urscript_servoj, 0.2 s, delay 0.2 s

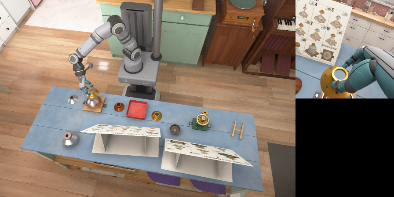R joints 38 11 -17 112 56 62 -68, 381 -201 191, 4 47 -88, 99 -11 -1, 20, tips 13 16 105, 12 61 105, 5 37 56. Torso joints 518. Base. Camera 964 264 1203, -50 -9 -86, -16 99 -1
servoj([0.6642, 0.1957, -0.2903, 1.9634, 0.9701, 1.0898, -1.1879])
rq_move(191)
set_thumb([0.013, 0.016, 0.105])
set_index([0.012, 0.061, 0.105])
set_middle([0.005, 0.037, 0.056])
set_torso([0.518])
set_base([0.000, 0.000, 0.0000])

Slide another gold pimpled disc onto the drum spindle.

servoj([0.7133, 0.3230, -0.3019, 1.9315, 1.0479, 1.0710, -1.2991])
rq_move(240)
set_thumb([0.013, 0.023, 0.104])
set_index([0.013, 0.053, 0.104])
